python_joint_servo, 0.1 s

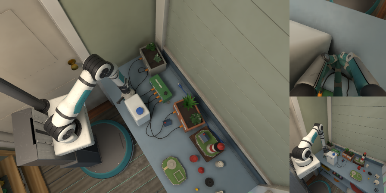R joints -32 59 111 -40 16 4, 434 185 27, 5 -19 -98, 39 91 -15, 2, tips 0 -7 145, 10 -2 146, 6 9 146, -5 8 146, -10 -2 146. Torso joints 874. Base. Camera 445 -303 1474, 7 32 -95, 95 -32 -4
arm.servo_j([-0.562, 1.034, 1.944, -0.692, 0.286, 0.065])
arm.gripper.move(0.002)
arm.move_thumb(0.000, -0.007, 0.145)
arm.move_index(0.010, -0.002, 0.146)
arm.move_middle(0.006, 0.009, 0.146)
arm.move_ring(-0.005, 0.008, 0.146)
arm.move_little(-0.010, -0.002, 0.146)
torso.move(0.874)
base.move(0.000, 0.000, 0.000)

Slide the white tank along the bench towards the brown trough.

arm.servo_j([-0.564, 1.011, 1.961, -0.634, 0.279, 0.012])
arm.gripper.move(0.000)
arm.move_thumb(0.000, -0.001, 0.140)
arm.move_index(-0.005, 0.002, 0.137)
arm.move_middle(-0.004, -0.004, 0.137)
arm.move_ring(0.003, -0.005, 0.136)
arm.move_little(0.004, 0.001, 0.137)
base.move(0.000, 0.000, -0.001)
